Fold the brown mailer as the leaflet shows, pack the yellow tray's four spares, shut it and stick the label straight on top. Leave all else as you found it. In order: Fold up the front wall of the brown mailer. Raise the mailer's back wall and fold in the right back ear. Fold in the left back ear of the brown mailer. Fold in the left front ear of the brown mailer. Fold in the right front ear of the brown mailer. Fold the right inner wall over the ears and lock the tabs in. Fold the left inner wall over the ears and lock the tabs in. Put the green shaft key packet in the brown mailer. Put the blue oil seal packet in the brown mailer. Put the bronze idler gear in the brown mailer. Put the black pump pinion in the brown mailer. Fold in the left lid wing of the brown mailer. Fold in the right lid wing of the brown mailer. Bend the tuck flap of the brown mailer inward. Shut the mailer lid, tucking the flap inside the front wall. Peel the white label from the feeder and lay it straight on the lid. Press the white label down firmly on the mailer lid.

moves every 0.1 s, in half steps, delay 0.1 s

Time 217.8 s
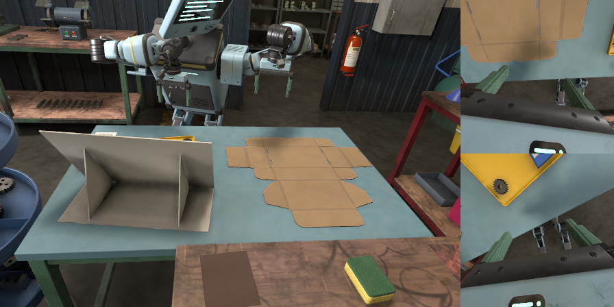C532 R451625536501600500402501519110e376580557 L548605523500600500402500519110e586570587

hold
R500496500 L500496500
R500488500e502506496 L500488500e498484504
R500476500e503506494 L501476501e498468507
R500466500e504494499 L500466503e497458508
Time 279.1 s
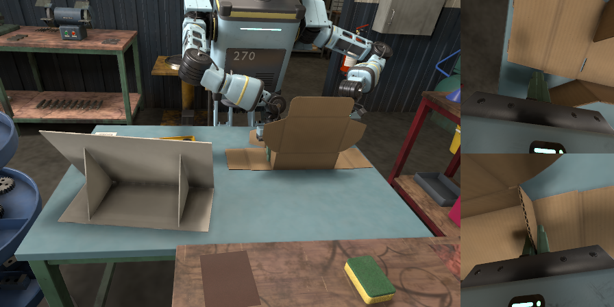C532 R549656483503597477401500487003e476574498 L627651519502598479401500489000e672576589

L501502499
L498502510
L488504546
L474506572500498497500
L456508565497498494500
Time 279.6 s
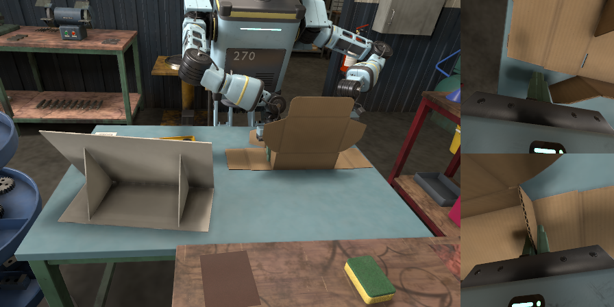C532 R549656483503597477401500487003e476574498 L625651524502598479401500489000e673575591

L440512536495498491500
L429520497491496481500e467568438
L444518465484496479500
L494504446483500499500
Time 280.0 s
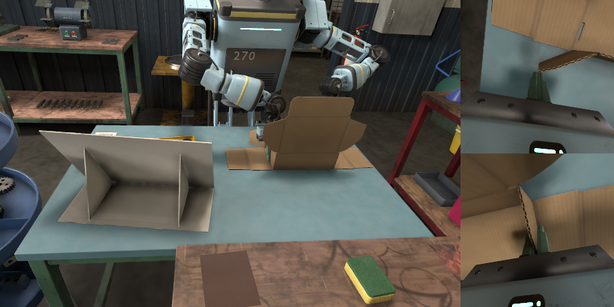C532 R549656483503597477401500487003e476574498 L615652533508597476401505487000e670583588

L534496439486506521500
L539490430494510529500
L516488423503512533500
L488488419513510532500
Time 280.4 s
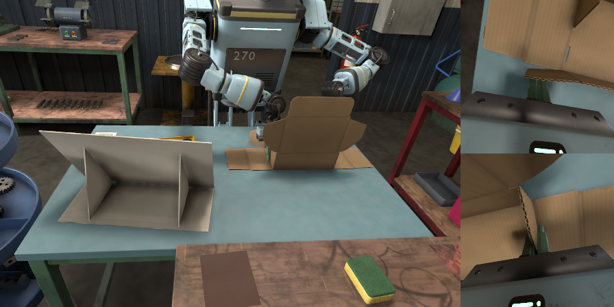C532 R549656483503597477401500487003e476574498 L614653522505594466401501488000e671581588

L464490425521506526500
L442492442529502517500
L428496466532500506500e453524407
L421500488533500494500e446520408
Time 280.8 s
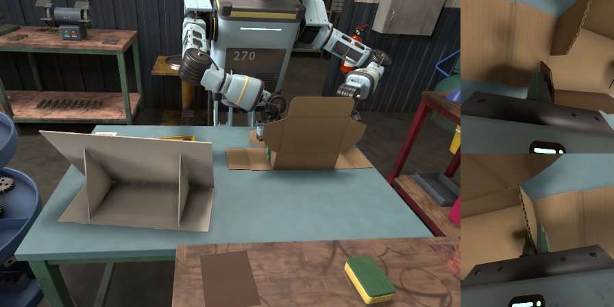C532 R549656483503597477401500488003e476574498 L608650505482596480402480492000e666583575

L424504512530500486500e444520418
L433510540524500478500
L450512549515500475500
L475508529508500485500
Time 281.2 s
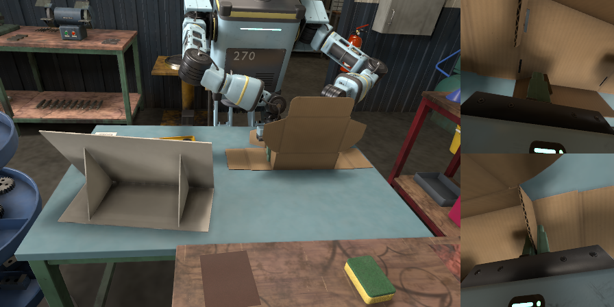C532 R549656483503597477401500488003e476574498 L592651507491600501401491489000e655588558

L492504510
hold
hold
hold
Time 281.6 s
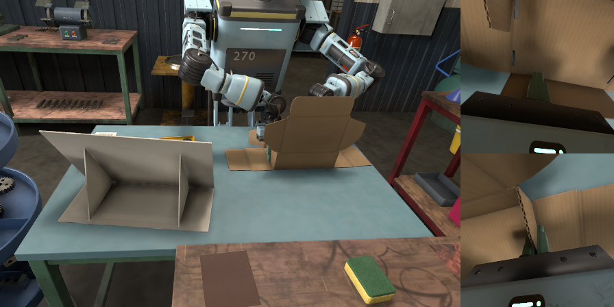C532 R549656483503597477401500486002e476574498 L589651511498600504401499489000e652589554

L505496490497500500500
L509472457490500498500
L517444430480500496500
L527424435472500496500
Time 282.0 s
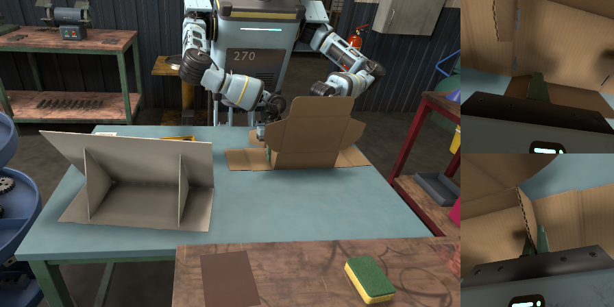C532 R549656483503597477401500486002e476574498 L590647505499600498401499489000e652588553

L542428454468500497540
L562460473465500497540
L567506482466500496540e547486560
L545556481470500497540
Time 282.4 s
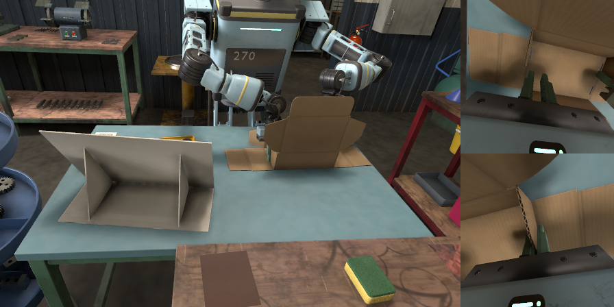C532 R549656483503597477401500486002e476574498 L601635497503597474401500489022e658581558

L519584480476500498489
L506576489
L502556496
L501546499
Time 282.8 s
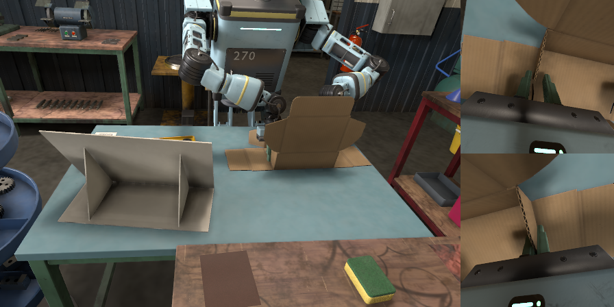C532 R549656483503597477401500486002e476574498 L605649494504592461401500489018e661586565

L500544500500500500500
L500536492497500500500
L500526492497500500500
L500524497
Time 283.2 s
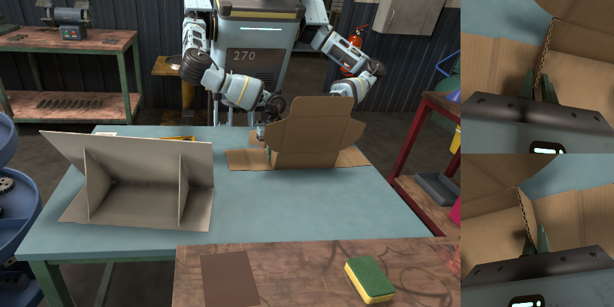C532 R549656483503597477401500486002e476574498 L605655493504592460401500489018e659589566

L500522500500500500482
hold
hold
hold
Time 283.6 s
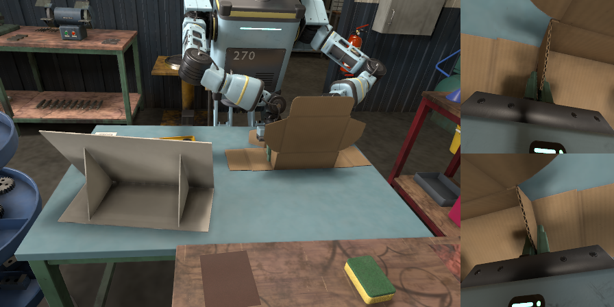C532 R549656483503597477401500486002e476574498 L604655493504592460401500489004e659590565

hold
hold
R501520501506500500540
R501514504508500500540
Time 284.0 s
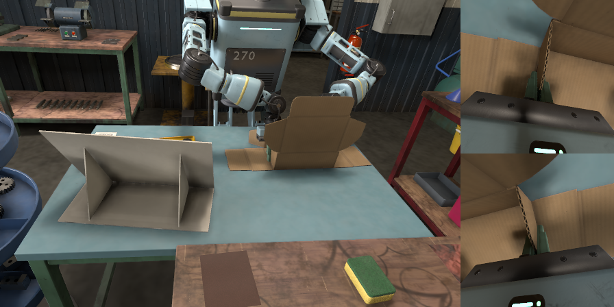C532 R549656483503597477401500486003e476574498 L604655493505592460401500488004e659590565

R501510507508500500540
R508502509507500499524
R520486504499500499500
R526466493487500498500e517476495
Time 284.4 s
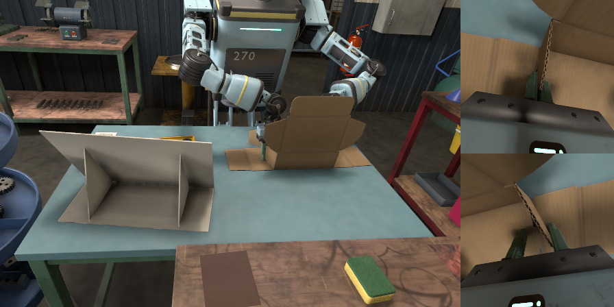C532 R550655484503598481401500486044e476574498 L604655493505591460401500488004e659590565

R529456487482500498500e519468494 Le501500501
R529460490482500498500e521474497
R538476495482500498500e532488503
R550494495485500498500e545500508
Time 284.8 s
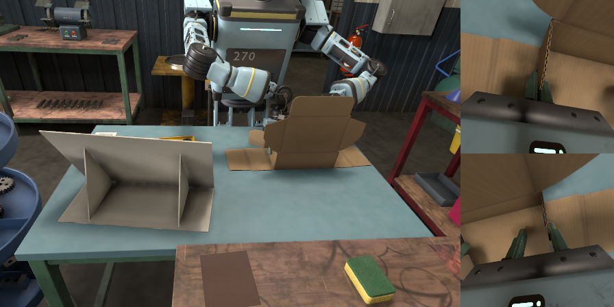C532 R556647483504595469401500486044e480569497 L604655493505591460401500488004e659589565

R556502487490500498500
R555504477497500500500
R548504464
R540504458
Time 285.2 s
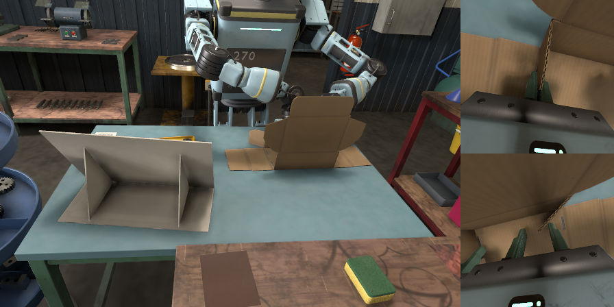C532 R567646480505593463401500486044e490570499 L604655493505591460401500488004e659589565

R523504471
R508502488
hold
hold
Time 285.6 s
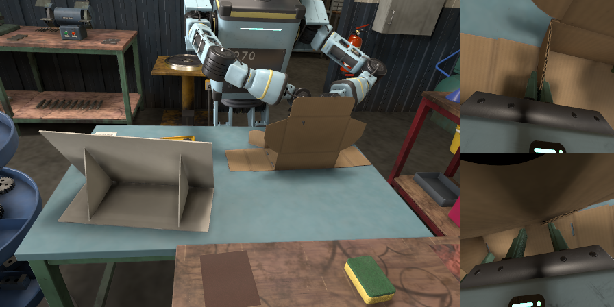C532 R571646475505593463401500486044e495571501 L605655493505591460401500488004e659589565

hold
R494502500
R469500528506498500500e468490489
R443500563511498500500e443486482
R429496576513500502500
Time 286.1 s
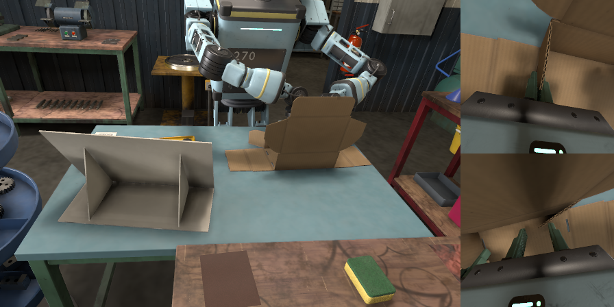C532 R567646480505594466401500486044e492570500 L605655493505591460401500487004e659589565

R426498576514500503460
R417500557513500502460
R405506535511500500464e410492493
R396508519510500502500e404488499
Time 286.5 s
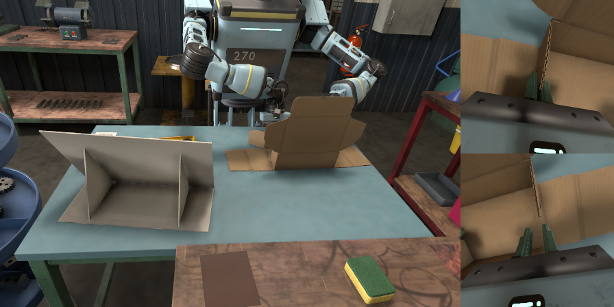C532 R549646493504596474401501486014e477569497 L605655493505591460401500488004e659589565

R396506514510500502500e404490504
R404500528e409490510
R414496549
R445492570
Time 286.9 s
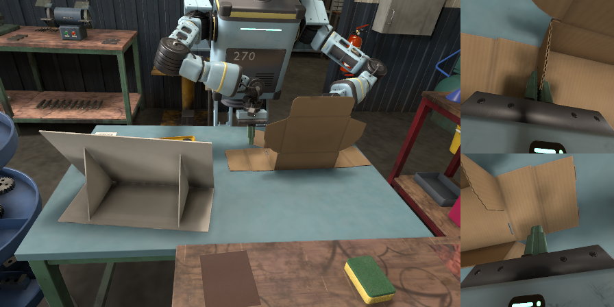C532 R527646498504598479401501486000e456566497 L604655493505591460401500488004e659589565

R476496587
R513500588e536518494
R543504574506500500500e567520490
R571508536517500504500
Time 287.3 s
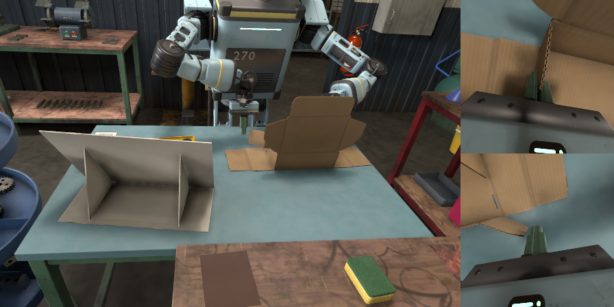C532 R523645514504598479401500486000e453568498 L604655493505591460401500488004e659589565

R577510495527500505500
R537506461520500504500
R487502439
R478500423501500499500
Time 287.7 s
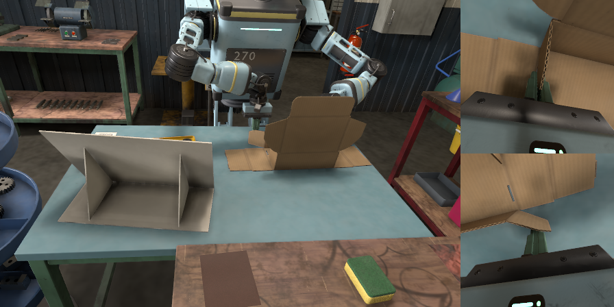C532 R535647514500600492401499486000e464571497 L604655493505591460401500488004e659589565

R495500418
R525500423e517488495
R548500434
R567500455
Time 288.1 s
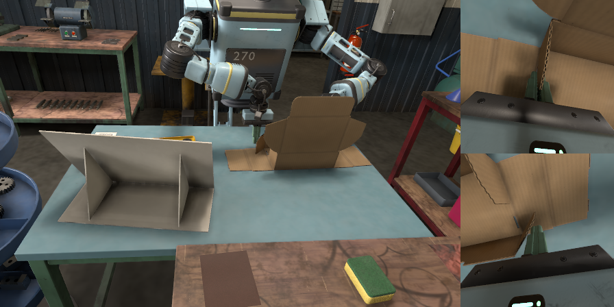C532 R536646498501600493401500486000e461568497 L604655493505591460401500488004e659589565

R576502476
R581502502
R577502525
R562502547e561504507
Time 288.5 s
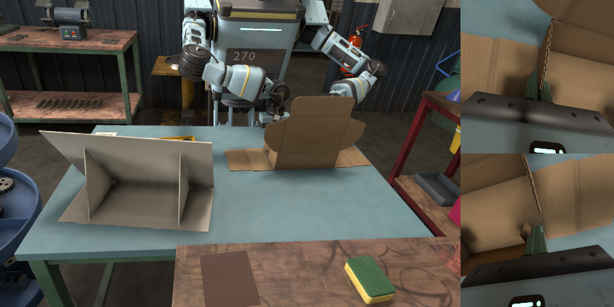C532 R552646496501600493401500486000e475570497 L604655493505591460401500488004e659589565

R543502559e546500506
R522502542
R508502515 L503522503500502500500
hold
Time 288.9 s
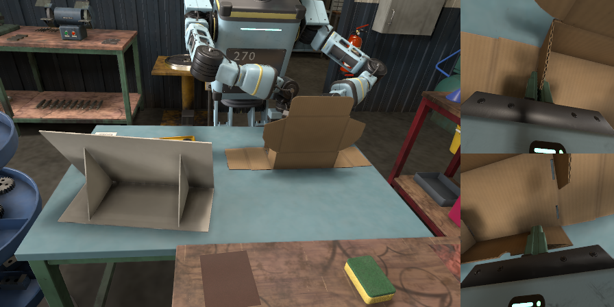C532 R560646505501600492401500486000e485571498 L604655493504591460401500489003e659589565

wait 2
R502498493
R501484466
R500464438
R490444439500500494500
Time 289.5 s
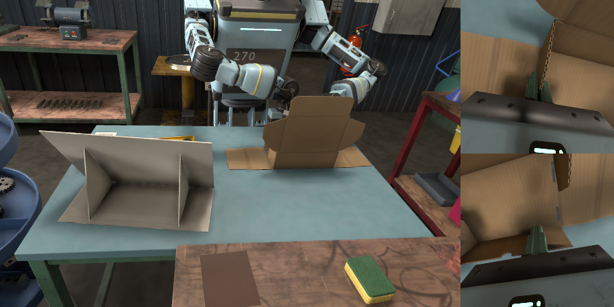C532 R560646504501600493401500486000e485570498 L605655493505591460401500488003e659589565

R475434455499500487500
R453446467501498480500
R435468476501498477500e390486498
R424484480502498476500e379494507
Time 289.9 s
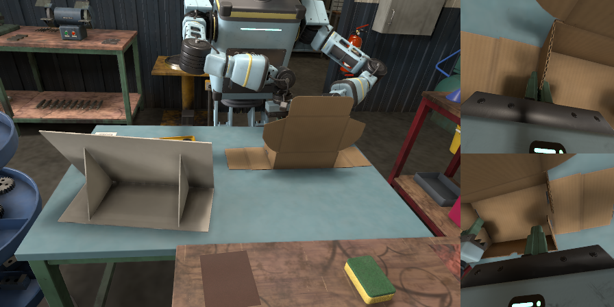C532 R555632492510599493402509485000e473564496 L605655493504591460401500488003e659589565

R420492481504498478500e377504520
R417504484504498478500e378514530
R414508483504498478500e381514541
R413512488504498478500e386514550
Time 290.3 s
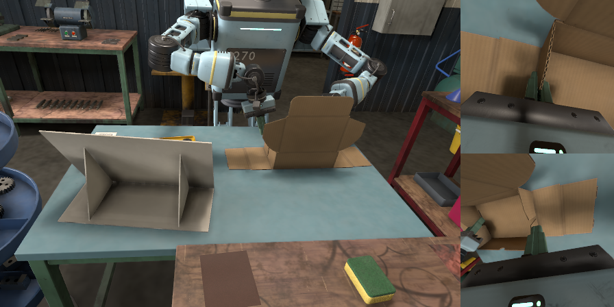C532 R540630488526596495404525484000e446564499 L605655493504591460401500488003e659589565

R413508485502498476500
R414514486504496478500
R417516486504496478500
R421532488504498478500
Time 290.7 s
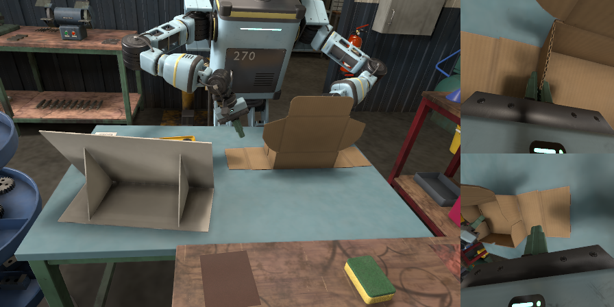C532 R518632484545589498412544484000e422567511 L605655493504591460401500488003e659589565

R430548488502498479500
R442564490504498480500
R455568492504498483500
R475546496
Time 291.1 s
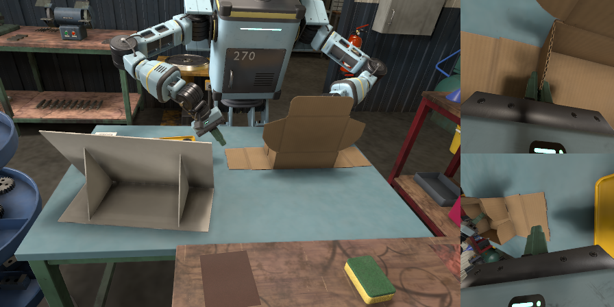C532 R504639482557582501419556484000e410572523 L605655493504591460401500488003e659589565

L500522503
R503502497499500499500
hold
hold
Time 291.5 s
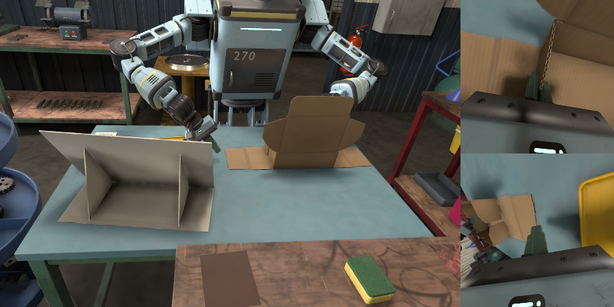C532 R499647481562578501423562484000e408575525 L605655493504591460401500488003e659589565

hold
hold
R501498501
hold
hold
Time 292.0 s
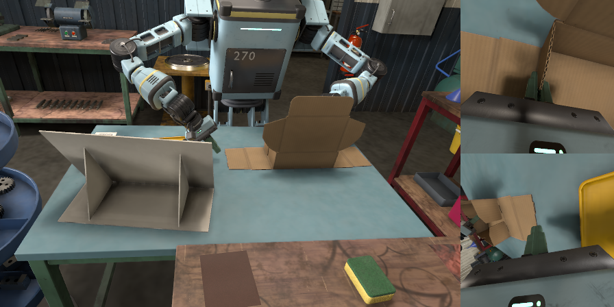C532 R499647481562578501423562484000e408575525 L605655493504591460401500489003e659589565

hold
R503508500 L500522503500500506500
R507516502 L500522500498500510500
R510522505 L500522500498500513500
R508522503501502501500e507502493 L500522500498502513500
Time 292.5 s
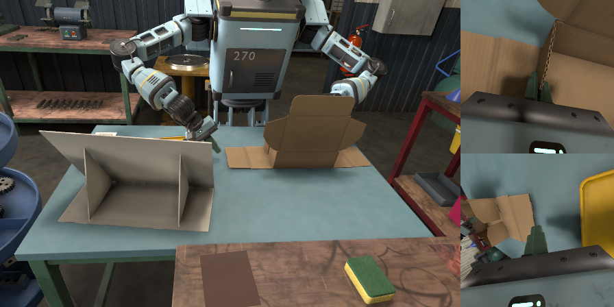C532 R500648482562578501423562484000e409576525 L605655493502591459401497488003e660589566

R507522502 L500522500498502510500
R510518502500502500500
R518514505
R528506501
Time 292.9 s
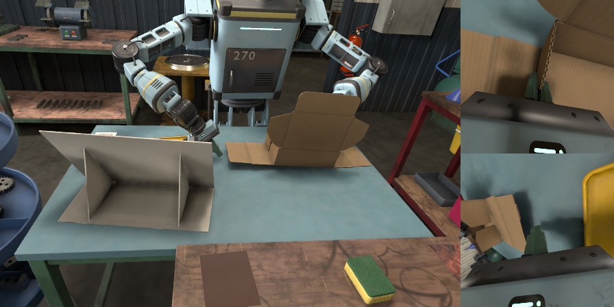C532 R501653483562579501422561485000e410577524 L605655493497591459401491488003e661588568

R535502500
R535496500
R535474500
R538450500500500500513
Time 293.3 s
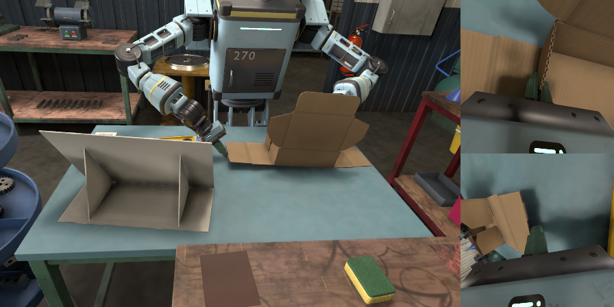C532 R508653484562579501422561485000e414578521 L605655493497591459401491488003e661588568

R549436504e512476478 L497522500
R549436504500500500519e515472475
R542438502500500508500 L497522500500502500500
R544442501499502517516 L497522500500502497500
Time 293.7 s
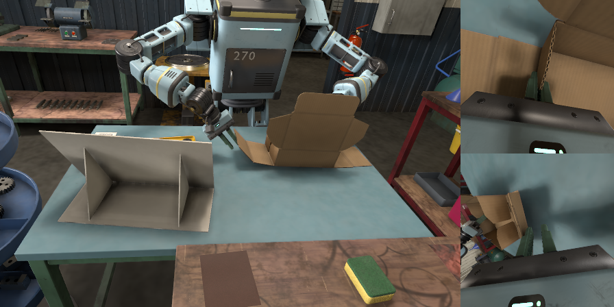C532 R516641485562579500422561485019e416573517 L605655493497591459401492488003e661588568

R552448501498502524500 L497522500500502494500
R558458501496502528518 L497522500500500494500
R561466501497502530500 L499522501502500493500
R562474503497504530514 L499522501500500492500
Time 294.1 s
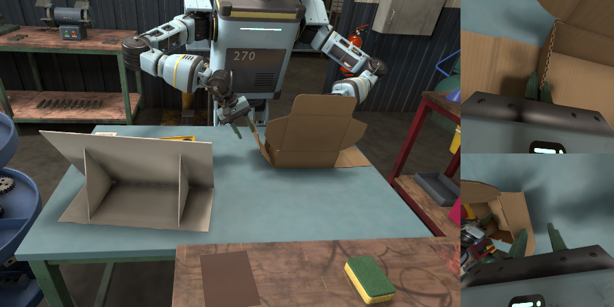C532 R525630486550586499415550485041e427567508 L605655493501591459401496488003e660589566

R565482503496504531500
R562492503496502531500e611468458
R551500502497502532500
R540506502497504532500
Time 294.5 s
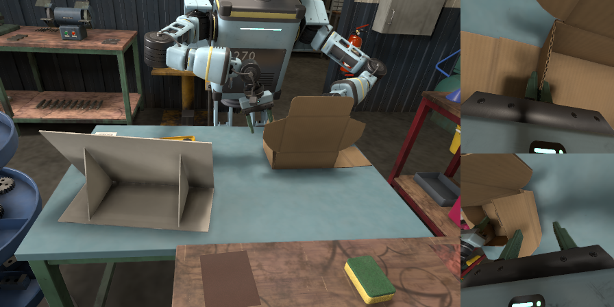C532 R540625488527596495404526486062e449561498 L605655493504591460401500488003e659589565

R534516501499504531500
R535526503497502527503
R538546500491500517503
R537562499484500504500
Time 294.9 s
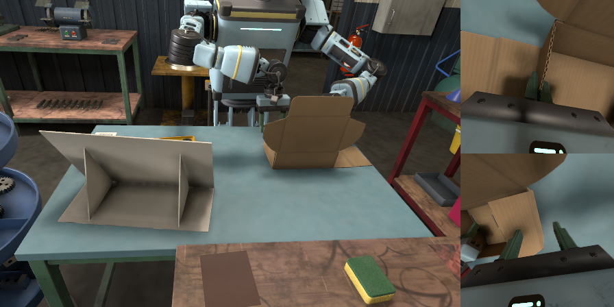C532 R548628489503600491401502488064e470558495 L605655493505591460401500488003e659589565

R526562495485500498500e530526503
R512552495486500497500e514520503
R496548493487500498500e500520503
R485546492486500499500e491520502
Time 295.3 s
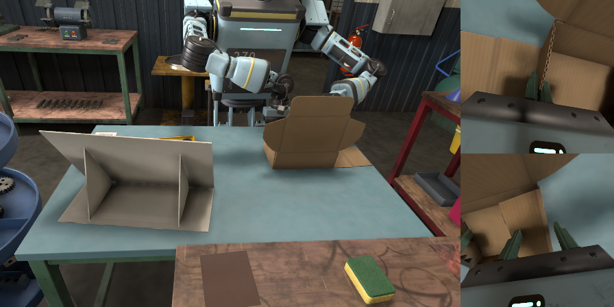C532 R553640489502598480401500488065e478563496 L605655493505591460401500488003e659589565

R481544491481502503500e501518501
R485536489477504507495
R493526490474504510500
R496520490474504510493 L499522501500502500511
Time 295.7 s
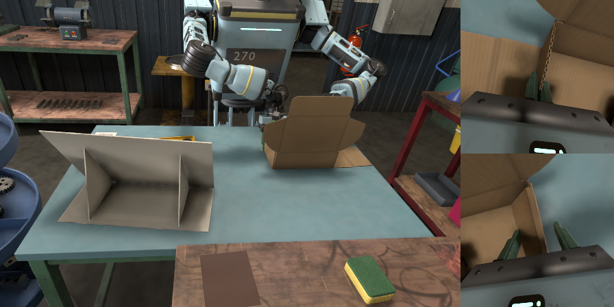C532 R550648487500594466401496489061e479567497 L605655493505591460401500488003e659589565

R496514490475506512500
R493508490477508510494
R485500492486504505500 L499526501500500500500
R472496493e483488496 L499530501
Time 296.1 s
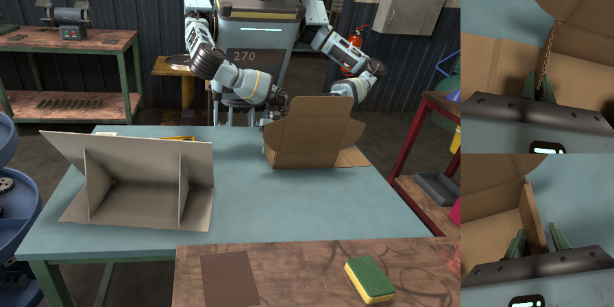C532 R549651486493587451401488494049e486569498 L605655493505591460401500488012e659589565

R454494491e464482493
R447496492501500501497e455484492
R458500492
R476502492
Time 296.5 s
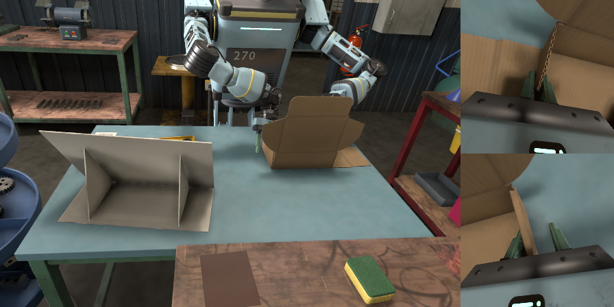C532 R542650485493585448401488494049e480566497 L604655492504591459401499489013e659589565

R488516492
R492530494498504504507
R492542494
R493544495503504506500
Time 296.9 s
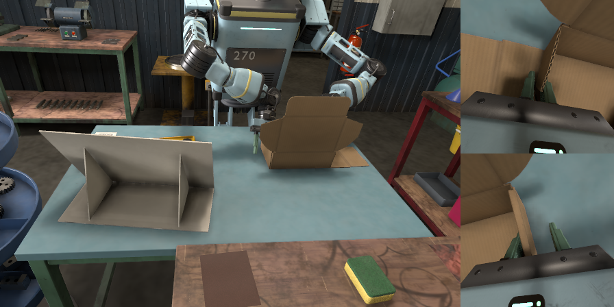C532 R541651484494584447401489494048e479568497 L604655492503591458401499489012e659589565

R493542495
hold
hold
hold
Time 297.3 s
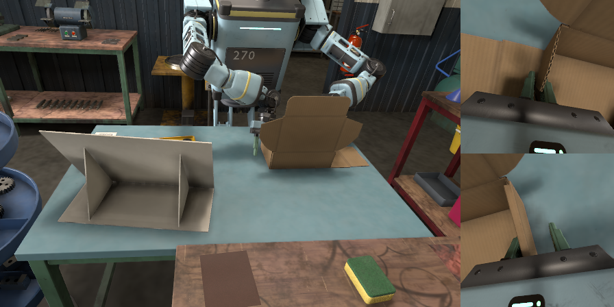C532 R541653485494587451401490494047e478569497 L604655492504591458401499489012e659589565

hold
hold
hold
hold
